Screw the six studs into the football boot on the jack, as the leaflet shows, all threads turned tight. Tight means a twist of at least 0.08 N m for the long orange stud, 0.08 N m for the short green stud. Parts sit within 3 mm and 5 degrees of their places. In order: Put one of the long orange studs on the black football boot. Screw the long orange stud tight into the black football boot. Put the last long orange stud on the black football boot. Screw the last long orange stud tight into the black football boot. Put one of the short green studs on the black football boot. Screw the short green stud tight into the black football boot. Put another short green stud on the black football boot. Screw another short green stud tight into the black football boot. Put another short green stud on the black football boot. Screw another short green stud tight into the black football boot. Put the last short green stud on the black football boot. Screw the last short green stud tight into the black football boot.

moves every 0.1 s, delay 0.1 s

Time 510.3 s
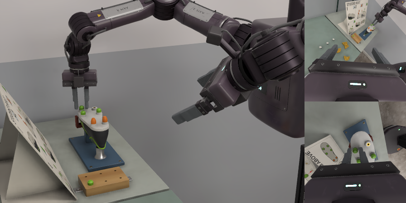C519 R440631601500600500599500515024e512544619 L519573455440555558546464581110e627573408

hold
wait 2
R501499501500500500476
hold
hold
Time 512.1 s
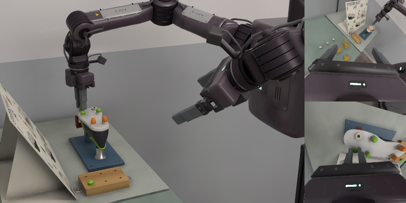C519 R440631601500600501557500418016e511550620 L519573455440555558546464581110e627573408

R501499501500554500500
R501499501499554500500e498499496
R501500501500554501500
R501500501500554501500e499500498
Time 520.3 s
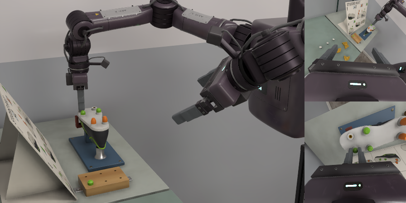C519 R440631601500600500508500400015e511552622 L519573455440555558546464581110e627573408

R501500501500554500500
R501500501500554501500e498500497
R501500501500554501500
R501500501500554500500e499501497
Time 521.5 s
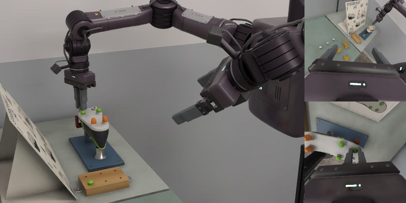C519 R440631601500600500434500576015e510552622 L519573455440555558546464581110e627573408

R501500501500554500500e498501496
R501500501500554500500e499499497
R501500501500554501500
R501500501500554501500
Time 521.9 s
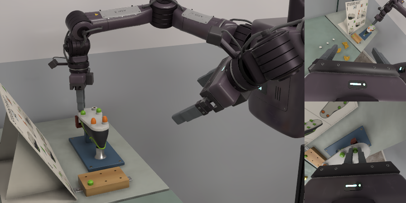C519 R440631601500600500512500599015e510552621 L519573455440555558546464581110e626573408

R502500501500554500500
R502500501500541500500
R501500501500519500500
hold
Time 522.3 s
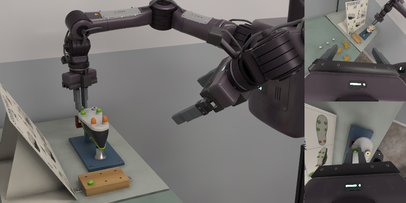C519 R440631601500600500570500572015e510554622 L519573455440555558546464581110e627573408

hold
R501500501500500500510
R501500501500500500509
hold
hold
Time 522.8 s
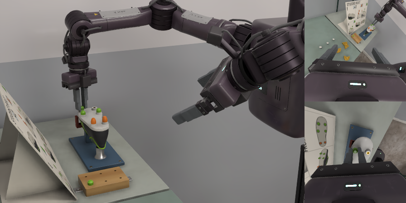C519 R440631601501600500573499568015e510554621 L519573455440555558546464581110e627573408

hold
hold
R502499500500497501500
R502498499500481500500e501495497
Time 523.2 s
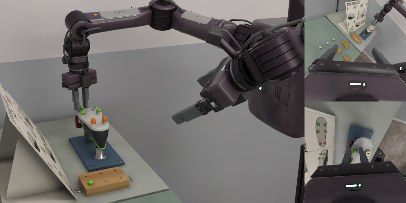C519 R440631602501600500573499568024e510554622 L519573455440555558546464581110e627573408

R502498499500463500500
R501499500500456500500
R501500501500455500500
R501499500500455500500e499493494
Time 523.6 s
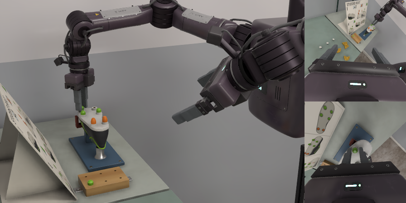C519 R440631601500600500534500594024e511552622 L519573455440555558546464581110e627573408

R502499500500455500500
R501499500500455500500
R501499500500455500500
R501499500500455500500e499492492
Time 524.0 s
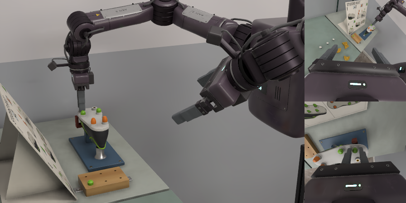C519 R440631601500600500465500594024e511549621 L519573455440555558546464581110e627573408

R502499501500455500500
R502499500500455500500
R502499500501458500500e497500495
R501499500501474500500
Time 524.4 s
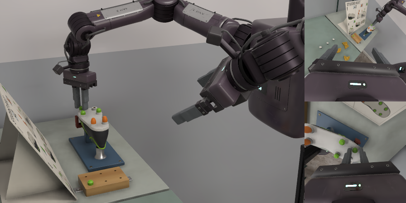C519 R440631601500600500413500549024e512546619 L519573455440555558546464581110e626574408

R501500501
R501500501500499500500
hold
R502499500
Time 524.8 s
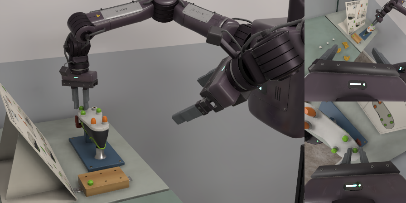C519 R440631601500600500404500528024e511546619 L519573455440555558546464581110e626573408

R502499500500500500476
hold
hold
hold
R501499500500504500500
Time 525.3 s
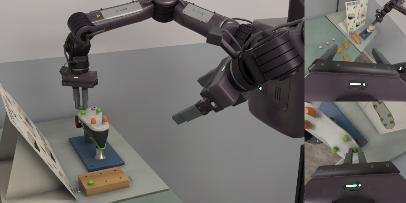C519 R440631601500600500404500528016e511546619 L519573455440555558546464581110e626573408

R501499500500523500500
R501499500500543501500
R501499501500551501500
R502499501499552500500
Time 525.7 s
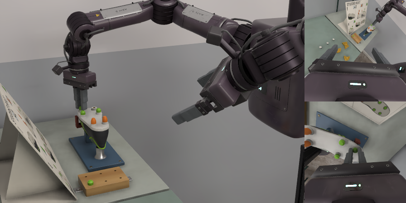C519 R440631601500600501425500567016e511548620 L519573455440555558546464581110e626573408

R501500501499552500500e497507499
R501500501500552500500
R501500501500553501500
R501499501500552501500e498505499
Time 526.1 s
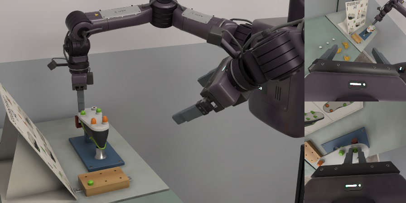C519 R440631601500600501497499600016e510551621 L519573455440555558546464581110e627573408

R501499501500546500500
R502499500500539500500
R502499500499530501500
R502499500499521501500
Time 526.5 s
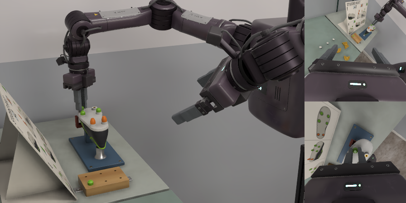C519 R440631601500600501558499581016e510554621 L519573455440555558546464581110e627573408

R502499500500513500500
R501499501500507500500
hold
hold
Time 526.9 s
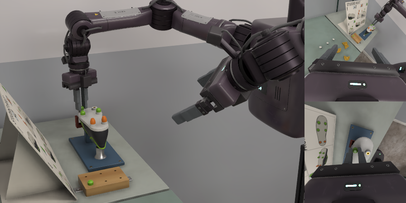C519 R440631601500600500571500570015e510554622 L519573455440555558546464581110e627573408

hold
R501499501500500500517
hold
hold
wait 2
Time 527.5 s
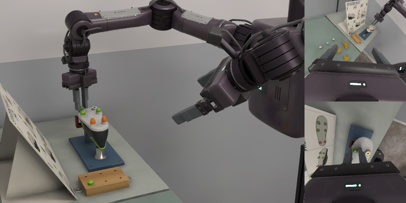C519 R440631601500600500571500570026e510554622 L519573455440555558546464581110e627573408

hold
R502497499
R502492500
R502485499500493500500
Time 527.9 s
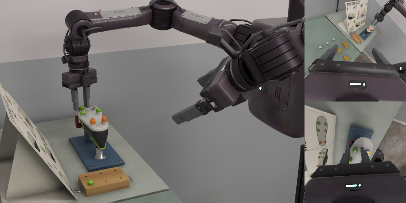C519 R440630601500600500571500570032e510553622 L519573455440555558546464581110e627573408

R502478496500481500500
R504478486500467500500e501480487
R508482470500456500500e500481485
R510488459500451500500e498486483
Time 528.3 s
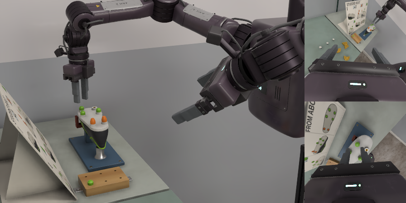C519 R440623599500600500548500588032e511546619 L519573455440555558546464581110e627573408

R511494456500449500500e497489482
R511499457500449500500e496491481
R511502457500449500500e495492478
R510505457500449500500e494494476
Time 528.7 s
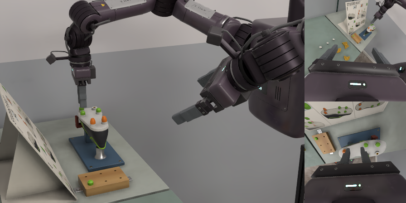C519 R445620577500600500463500593032e511541613 L519573455440555558546464581110e627573408

R510508457500449500500e494496475
R510512458500449500500e494497473
R510516460500449500500
R510519462500450500500e492507475
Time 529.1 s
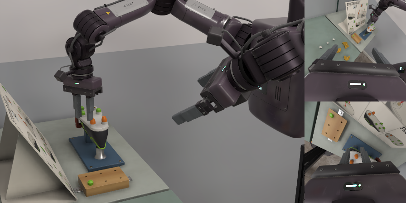C519 R449625558500600501408500539032e509538603 L519573455440555558546464581110e627573408

R510522463500450499500e490514476
R509524464500449500500e489517475
R508525465499449500500e491517475
R508525465499449500500e492518473
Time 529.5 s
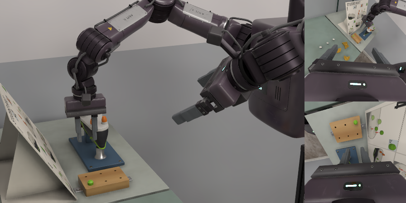C519 R453635540500600501408500461032e506542592 L519573455440555558546464581110e627573408

R508525466500449500500e493521472
R508525471500449500500e495520473
R506523478499449500500e497516479
R503518487499454500500e497516487
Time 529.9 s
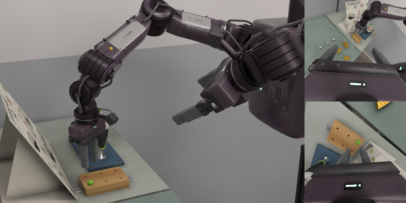C519 R457647526501600501463501407032e503550581 L519573455440555558546464581110e627573408

R502514496500462500500e497515493
R501510501500474500500e498511497
R501506502499486500500
R501502502500494501500
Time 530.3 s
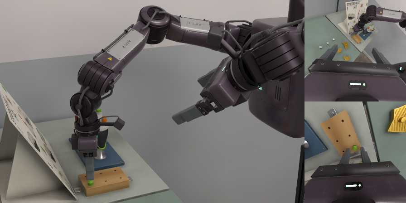C519 R457653523501600500513500401032e502556578 L519573455440555558546464581110e627573408

hold
hold
hold
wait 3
R500500503
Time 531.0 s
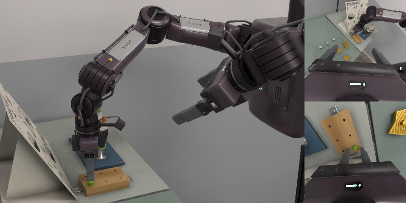C519 R457653524500600501516501401032e502556578 L519573455440555558546464581110e627573408

hold
hold
hold
R501504501
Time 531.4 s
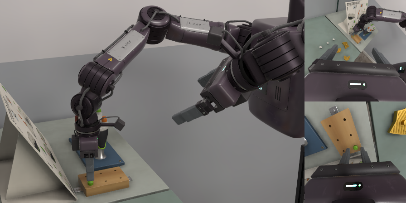C519 R457653524500600501515501401032e502556578 L519573455440555558546464581110e627573408

R501510501
R501512501499500500500
R501510501
R501506502
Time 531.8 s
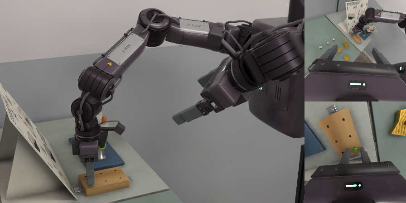C519 R457657524500600500515500401032e501558578 L519573455440555558546464581110e627573408

R501503502
R501501501
hold
hold
